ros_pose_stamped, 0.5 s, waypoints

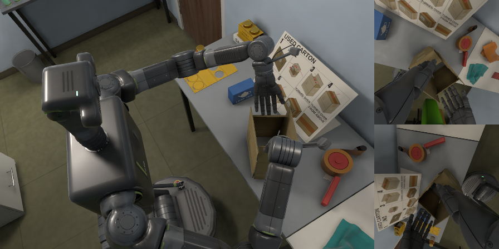R 526 -33 333, 29 91 -30, 5 -33 -94, 32, tips 55 104 75, 27 143 96, 6 158 96, -18 145 97, -40 120 89. L 540 26 329, -20 -93 -31, -21 -27 94, 30, tips 55 -104 74, 27 -143 97, 4 -155 100, -18 -145 97, -40 -123 85. Base. Camera 224 -385 1123, 2 51 -86, 95 -27 -14
right_pose: {position: {x: 0.5260, y: -0.0327, z: 0.3333}, orientation: {x: -0.803, y: 0.065, z: -0.134, w: 0.576}}
right_gripper: {position: 0.0318}
right_thumb: {thumb_x: 0.0554, thumb_y: 0.1038, thumb_z: 0.0747}
right_index: {index_x: 0.0266, index_y: 0.1432, index_z: 0.0964}
right_middle: {middle_x: 0.0058, middle_y: 0.1579, middle_z: 0.0964}
right_ring: {ring_x: -0.0179, ring_y: 0.1451, ring_z: 0.0971}
right_little: {little_x: -0.0396, little_y: 0.1203, little_z: 0.0886}
left_pose: {position: {x: 0.5400, y: 0.0259, z: 0.3294}, orientation: {x: 0.798, y: -0.145, z: -0.018, w: 0.585}}
left_gripper: {position: 0.0303}
left_thumb: {thumb_x: 0.0552, thumb_y: -0.1038, thumb_z: 0.0743}
left_index: {index_x: 0.0272, index_y: -0.1432, index_z: 0.0970}
left_middle: {middle_x: 0.0042, middle_y: -0.1550, middle_z: 0.0999}
left_ring: {ring_x: -0.0177, ring_y: -0.1452, ring_z: 0.0970}
left_little: {little_x: -0.0398, little_y: -0.1232, little_z: 0.0850}
base: {forward: 0.0000, left: 0.0000, turn_left: 0.000}

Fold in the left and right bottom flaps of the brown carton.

right_pose: {position: {x: 0.5361, y: 0.0013, z: 0.2692}, orientation: {x: -0.836, y: 0.074, z: -0.129, w: 0.529}}
right_gripper: {position: 0.0295}
right_thumb: {thumb_x: 0.0555, thumb_y: 0.1042, thumb_z: 0.0751}
right_index: {index_x: 0.0265, index_y: 0.1430, index_z: 0.0966}
right_middle: {middle_x: 0.0030, middle_y: 0.1515, middle_z: 0.1037}
right_ring: {ring_x: -0.0175, ring_y: 0.1456, ring_z: 0.0967}
right_little: {little_x: -0.0402, little_y: 0.1223, little_z: 0.0856}
left_pose: {position: {x: 0.5340, y: -0.0032, z: 0.2656}, orientation: {x: 0.829, y: -0.147, z: -0.011, w: 0.540}}
left_thumb: {thumb_x: 0.0547, thumb_y: -0.1039, thumb_z: 0.0745}
left_index: {index_x: 0.0273, index_y: -0.1431, index_z: 0.0971}
left_middle: {middle_x: 0.0044, middle_y: -0.1526, middle_z: 0.1032}
left_ring: {ring_x: -0.0173, ring_y: -0.1445, ring_z: 0.0978}
left_little: {little_x: -0.0398, little_y: -0.1231, little_z: 0.0850}
base: {forward: 0.0003, left: -0.0003, turn_left: -0.001}
